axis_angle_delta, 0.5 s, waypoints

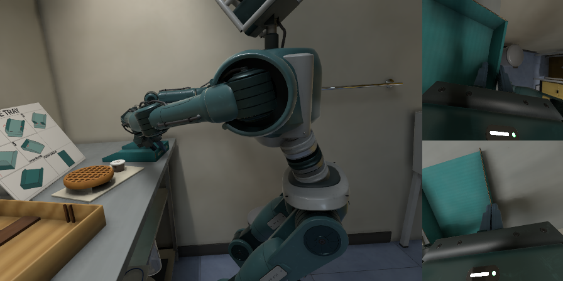R 647 -257 845, 28 5 -96, 16 -99 0, 1. L 521 -180 827, -20 -58 -79, -93 -14 33, 21. Base. Camera -39 760 1147, 31 -91 -26, -95 -31 -6

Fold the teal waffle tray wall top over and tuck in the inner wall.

right position: 0.1 0.0 0.0; rotation: -0.38 0.92 -0.08 0.1; gripper: 0.1
left position: -0.2 -0.1 -0.2; rotation: 0.69 -0.25 -0.68 0.2; gripper: 1.3
base: 0.0 0.0 0.0
